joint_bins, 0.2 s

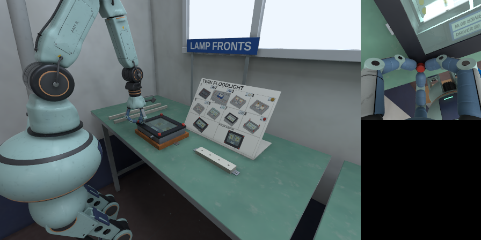R joints -12 22 139 -6 12 157, 300 68 66, 1 0 -100, -76 -65 -1, 18, tips 0 -17 132, 15 8 131, -15 8 132. Torso joints 291. Base. Camera -19 -722 450, 55 73 -41, 80 -61 -1

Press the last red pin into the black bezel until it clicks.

128 125 128 129 130 127 36 128 128 129 129 128 129 127 129 129 128 128 128 128
